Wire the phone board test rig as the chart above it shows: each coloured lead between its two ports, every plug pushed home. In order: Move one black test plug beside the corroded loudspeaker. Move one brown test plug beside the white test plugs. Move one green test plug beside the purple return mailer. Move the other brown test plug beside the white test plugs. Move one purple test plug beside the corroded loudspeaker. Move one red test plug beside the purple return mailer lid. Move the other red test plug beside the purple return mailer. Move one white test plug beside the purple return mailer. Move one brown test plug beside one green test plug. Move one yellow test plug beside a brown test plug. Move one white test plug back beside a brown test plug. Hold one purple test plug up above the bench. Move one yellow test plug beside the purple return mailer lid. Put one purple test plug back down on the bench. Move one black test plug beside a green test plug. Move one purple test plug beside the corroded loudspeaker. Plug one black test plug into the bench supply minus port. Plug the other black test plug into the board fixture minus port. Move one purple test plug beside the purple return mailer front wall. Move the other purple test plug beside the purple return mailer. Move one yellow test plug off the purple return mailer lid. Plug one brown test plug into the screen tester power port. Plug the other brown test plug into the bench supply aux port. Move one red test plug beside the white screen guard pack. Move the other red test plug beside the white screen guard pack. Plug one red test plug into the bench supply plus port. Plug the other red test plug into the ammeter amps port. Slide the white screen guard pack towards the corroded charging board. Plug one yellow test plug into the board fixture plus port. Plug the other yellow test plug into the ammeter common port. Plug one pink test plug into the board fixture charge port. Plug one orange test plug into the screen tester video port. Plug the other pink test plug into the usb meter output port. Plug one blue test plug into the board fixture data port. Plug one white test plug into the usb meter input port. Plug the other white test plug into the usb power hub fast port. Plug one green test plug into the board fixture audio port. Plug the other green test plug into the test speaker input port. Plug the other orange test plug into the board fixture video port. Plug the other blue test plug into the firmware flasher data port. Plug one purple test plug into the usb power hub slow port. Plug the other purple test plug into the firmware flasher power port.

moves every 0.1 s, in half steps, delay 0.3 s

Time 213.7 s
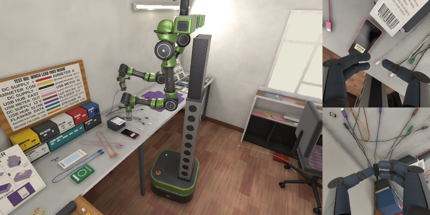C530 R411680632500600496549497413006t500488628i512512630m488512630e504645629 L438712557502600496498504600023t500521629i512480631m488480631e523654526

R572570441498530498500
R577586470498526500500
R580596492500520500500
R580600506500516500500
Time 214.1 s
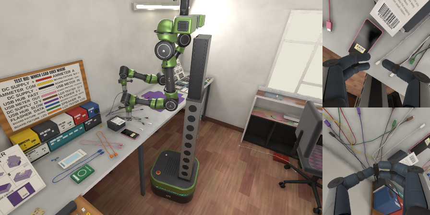C530 R419681615499600496532497405006t500488628i512512630m488512630e506645623 L438712557502600496498504600023t500521629i512480631m488480631e523654526

R579602512500512500500
R577604514498508500500
R575606514498506500500
R573608513500504500500
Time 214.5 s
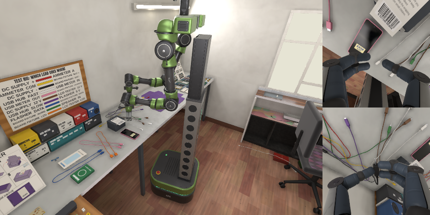C530 R431697614499600496521497402006t500488628i512512630m488512630e517650623 L438712557502600496498504600023t500521629i512480631m488480631e523654526

R571610513
R569610513500502500500
R565608510
R559604510
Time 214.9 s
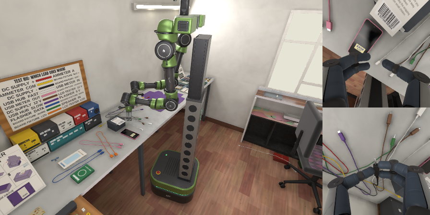C530 R443714616499600496517496402006t500488628i512512630m488512630e528653627 L438712557502600496498504600023t500521629i512480631m488480631e523654526

R549592508
R539580507
R526562505
R516548502
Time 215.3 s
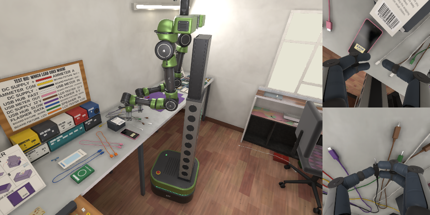C530 R453732617499600496517496401006t500488628i512512630m488512630e535654629 L438712557502600496498504600023t500521629i512480631m488480631e522654526

R508528501
hold
hold
hold
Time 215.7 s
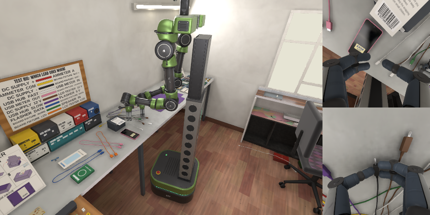C530 R457742618499600496517496401006t500488628i512512630m488512630e537654629 L438712557502600496498504600023t500521629i512480631m488480631e522654526

hold
Rt500504498i500496498m500496498
R502500500500498500500t500501499i500498499m500498499
R502498500t500499500i500501500m500501500
